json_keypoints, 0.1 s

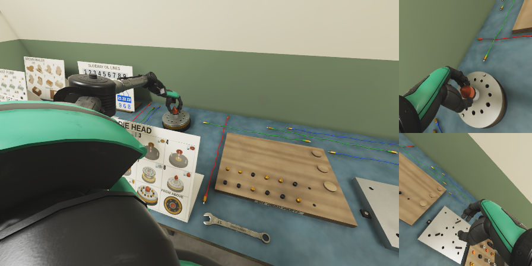R 602 -301 307, 1 0 -100, 87 50 1, 31, tips 15 23 124, 24 70 125, 6 70 125, -10 40 66, -21 39 60. L 490 654 105, 0 1 -100, -99 15 0, 29, tips 14 -24 124, 24 -67 125, 6 -68 125, -10 -43 55, -22 -42 51. Base. Head 43 40. Camera 72 59 558, 54 52 -66, 69 -73 -2
{"right": {"points": [600.5, -300.9, 426.9, 579.5, -313.7, 306.7, 624.1, -288.2, 307.2], "thumb": [14.6, 23.3, 124.4], "index": [23.7, 69.5, 125.1], "middle": [5.9, 69.9, 124.9], "ring": [-9.9, 40.4, 65.7], "little": [-21.4, 38.6, 59.8]}, "left": {"points": [489.4, 652.8, 224.6, 465.6, 657.2, 104.6, 513.7, 650.2, 104.6], "thumb": [13.7, -24.2, 124.1], "index": [24.3, -67.3, 125.2], "middle": [6.1, -68.2, 125.3], "ring": [-10.0, -43.3, 55.4], "little": [-21.8, -41.8, 50.6]}, "base": [0.0, 0.0, 0.000], "head": [0.758, 0.705]}

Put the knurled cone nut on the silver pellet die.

{"right": {"points": [600.2, -301.2, 427.0, 579.2, -313.9, 306.8, 623.9, -288.4, 307.3], "thumb": [14.5, 23.4, 123.7], "ring": [-10.0, 40.4, 65.7], "little": [-21.1, 38.6, 59.9]}, "left": {"points": [488.5, 651.6, 223.2, 462.8, 656.2, 103.2, 513.9, 648.6, 103.1], "thumb": [13.7, -22.2, 124.1], "index": [23.9, -68.9, 125.0], "middle": [6.2, -69.7, 125.2], "ring": [-10.2, -43.6, 55.2], "little": [-21.4, -41.8, 50.6]}, "base": [0.0, -0.2, 0.000]}
